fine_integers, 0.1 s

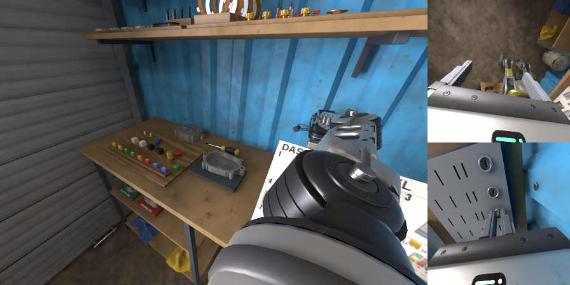R 24 -782 59, 0 0 -100, -2 -100 0, 11. L 339 307 352, 0 -1 -100, 0 -100 1, 110. Base. Head -58 32. Camera 87 -69 507, 45 -72 -53, -85 -53 0
2444,-78247,5898,31400,-278,17,1063,33911,30687,35236,31344,5,17,11000,0,0,0,-10129,5590

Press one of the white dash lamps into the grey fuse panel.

2432,-78254,3698,31457,-249,32,17,33961,30052,35420,31414,4,3,11000,5,10,0,-10108,5590
